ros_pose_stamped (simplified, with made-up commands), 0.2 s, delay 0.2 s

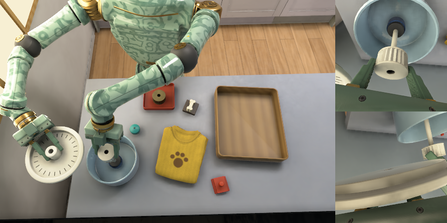R 732 -206 195, 58 74 -34, -79 61 1, 38. L 696 -39 167, 48 -1 -88, 3 100 0, 59. Base. Camera 861 208 937, -41 -8 -91, -16 99 -1
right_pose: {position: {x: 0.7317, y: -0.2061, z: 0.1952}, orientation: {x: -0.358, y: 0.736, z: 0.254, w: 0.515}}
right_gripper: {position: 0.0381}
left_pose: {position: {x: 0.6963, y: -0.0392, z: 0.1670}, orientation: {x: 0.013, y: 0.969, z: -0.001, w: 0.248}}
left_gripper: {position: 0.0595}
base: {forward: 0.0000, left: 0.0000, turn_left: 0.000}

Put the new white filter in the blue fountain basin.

right_pose: {position: {x: 0.7315, y: -0.2060, z: 0.1957}, orientation: {x: -0.358, y: 0.736, z: 0.255, w: 0.516}}
right_gripper: {position: 0.0322}
left_pose: {position: {x: 0.6959, y: -0.0394, z: 0.1177}, orientation: {x: 0.014, y: 0.969, z: -0.001, w: 0.248}}
left_gripper: {position: 0.0564}
base: {forward: -0.0001, left: 0.0002, turn_left: 0.000}
